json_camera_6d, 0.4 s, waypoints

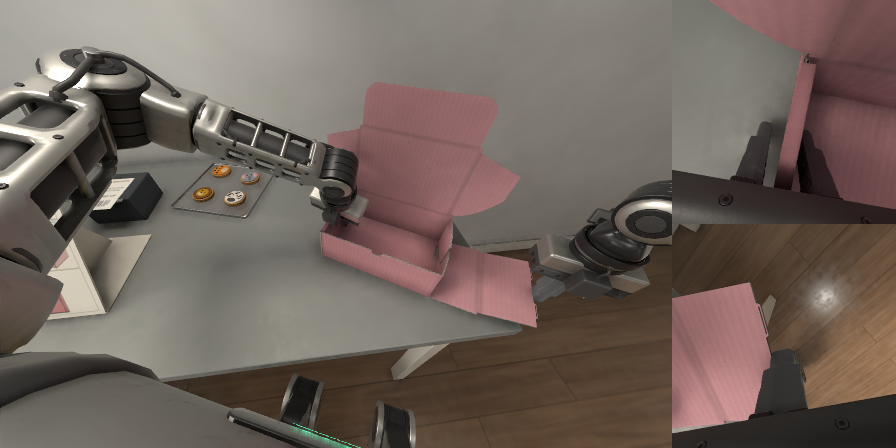R 371 127 410, 0 67 74, 91 31 -29, 0. L 9 -14 550, 4 31 95, 89 42 -17, 25. Base. Head 15 48. Camera 421, 0 -68 -74
{"right": {"position": [0.371, 0.127, 0.410], "rotation": [0.425, -0.670, 0.608, 0.905, 0.314, -0.287], "gripper": 0.000}, "left": {"position": [0.009, -0.014, 0.550], "rotation": [0.450, -0.853, 0.264, 0.893, 0.417, -0.172], "gripper": 0.025}, "base": [0.000, 0.000, 0.000], "head": [0.258, 0.830]}

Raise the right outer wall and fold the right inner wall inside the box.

{"right": {"position": [0.339, 0.089, 0.393], "rotation": [0.424, -0.670, 0.610, 0.906, 0.315, -0.283], "gripper": 0.001}, "left": {"position": [0.010, -0.010, 0.556], "rotation": [0.444, -0.858, 0.257, 0.895, 0.416, -0.158], "gripper": 0.025}, "base": [0.000, 0.000, 0.000], "head": [0.257, 0.829]}
